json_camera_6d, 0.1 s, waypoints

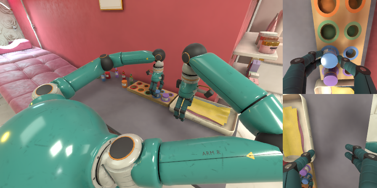R 181 66 544, 8 79 61, -61 52 -60, 79, tips 0 -49 146, 12 47 146, -12 47 147. L 99 -11 828, 2 83 55, 68 -42 60, 32, tips 0 25 145, 12 -24 146, -12 -24 147. Base. Camera 503, -2 -83 -55
{"right": {"position": [0.181, 0.066, 0.544], "rotation": [0.787, 0.322, -0.526, -0.612, 0.519, -0.597], "gripper": 0.079, "thumb": [0.000, -0.049, 0.146], "index": [0.012, 0.047, 0.146], "middle": [-0.012, 0.047, 0.147]}, "left": {"position": [0.099, -0.011, 0.828], "rotation": [-0.732, -0.363, 0.577, 0.681, -0.420, 0.600], "gripper": 0.032, "thumb": [0.000, 0.025, 0.145], "index": [0.012, -0.024, 0.146], "middle": [-0.012, -0.024, 0.147]}, "base": [0.000, 0.000, 0.000]}

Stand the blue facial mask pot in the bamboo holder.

{"right": {"position": [0.182, 0.066, 0.544], "rotation": [0.787, 0.325, -0.524, -0.611, 0.525, -0.592], "gripper": 0.078, "thumb": [0.000, -0.048, 0.146], "index": [0.012, 0.048, 0.146], "middle": [-0.012, 0.047, 0.147]}, "left": {"position": [0.099, -0.007, 0.831], "rotation": [-0.731, -0.363, 0.578, 0.682, -0.419, 0.599], "gripper": 0.017, "thumb": [0.000, 0.016, 0.143], "index": [0.012, -0.019, 0.145], "middle": [-0.012, -0.016, 0.145]}, "base": [0.000, 0.001, 0.000]}
